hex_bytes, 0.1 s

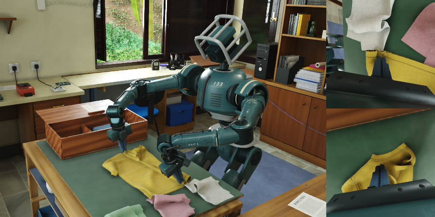R -172 711 1453, 17 98 12, 80 -21 56, 2. L 96 727 1209, 34 91 25, -74 42 -52, 2. Base. Camera 764, 1 32 95, 100 -3 0

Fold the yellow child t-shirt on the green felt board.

7F87F38257DC803802FC7800800800800800800F98800800800
